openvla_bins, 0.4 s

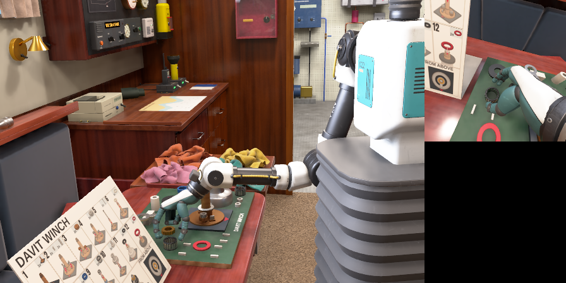R -120 269 1301, -9 98 -15, -95 -4 31, 53, tips 15 15 124, 23 83 126, 6 82 125, -10 40 66, -21 39 60. Base. Camera 677, -4 -96 -28

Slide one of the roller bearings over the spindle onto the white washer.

128 138 131 128 128 128 156 128 128 128 128 127 128 128 128 128 128 128 127 128 128 128 128 128 128
